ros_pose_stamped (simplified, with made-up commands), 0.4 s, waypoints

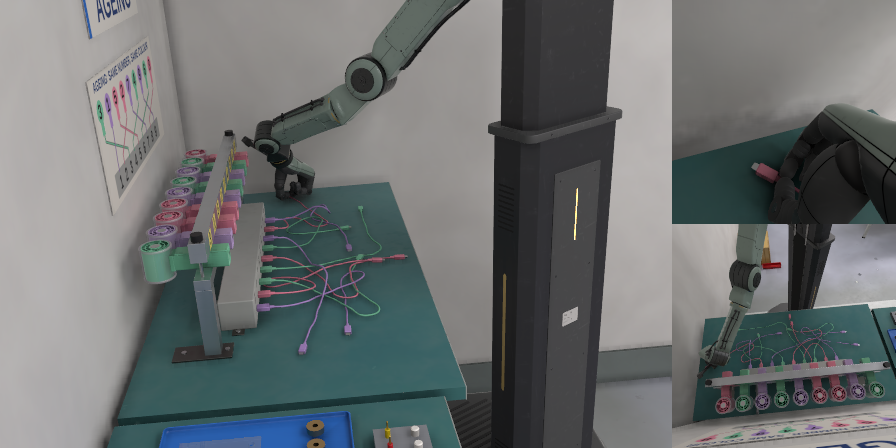R 670 193 -2, 25 9 -96, 21 -98 -4, 0, tips 23 46 127, 25 65 129, 8 52 87, -13 48 78. Base. Camera -1086 1090 713, 80 -47 -38, -53 -84 -7
pose: {position: {x: 0.6700, y: 0.1928, z: -0.0018}, orientation: {x: -0.986, y: -0.103, z: -0.130, w: 0.034}}
gripper: {position: 0.0000}
thumb: {thumb_x: 0.0227, thumb_y: 0.0460, thumb_z: 0.1275}
index: {index_x: 0.0250, index_y: 0.0650, index_z: 0.1295}
middle: {middle_x: 0.0078, middle_y: 0.0521, middle_z: 0.0874}
ring: {ring_x: -0.0134, ring_y: 0.0485, ring_z: 0.0778}
base: {forward: 0.0000, left: 0.0000, turn_left: 0.000}

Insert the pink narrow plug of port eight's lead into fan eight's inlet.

pose: {position: {x: 0.6693, y: 0.1926, z: 0.0159}, orientation: {x: -0.985, y: -0.103, z: -0.130, w: 0.035}}
thumb: {thumb_x: 0.0227, thumb_y: 0.0484, thumb_z: 0.1265}
index: {index_x: 0.0253, index_y: 0.0623, index_z: 0.1282}
middle: {middle_x: 0.0078, middle_y: 0.0522, middle_z: 0.0810}
ring: {ring_x: -0.0134, ring_y: 0.0485, ring_z: 0.0735}
base: {forward: 0.0001, left: 0.0000, turn_left: 0.000}
